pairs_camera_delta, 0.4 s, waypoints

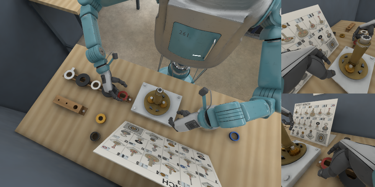R -91 -5 723, 66 42 62, -25 91 -34, 43, tips 15 7 124, 15 86 126, 6 44 74. L 147 96 602, -12 -12 99, 76 -65 1, 14, tips 15 -26 125, 16 -67 126, 6 -44 74. Base. Camera 725, -4 -36 -93

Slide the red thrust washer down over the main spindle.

R: position x=-1 y=+14 z=+15 grip=+1 thumb thumb_x=+0 thumb_y=+0 thumb_z=+0 index index_x=+0 index_y=+0 index_z=+0 middle middle_x=+0 middle_y=+0 middle_z=+0 | L: position x=+0 y=+0 z=+0 rotation rx=-0.1 ry=+0.0 rz=+0.1 grip=+1 thumb thumb_x=+0 thumb_y=+0 thumb_z=+0 index index_x=+0 index_y=+0 index_z=+0 middle middle_x=+0 middle_y=+0 middle_z=+0 | base forward=+0 left=+0 turn_left=+0.0
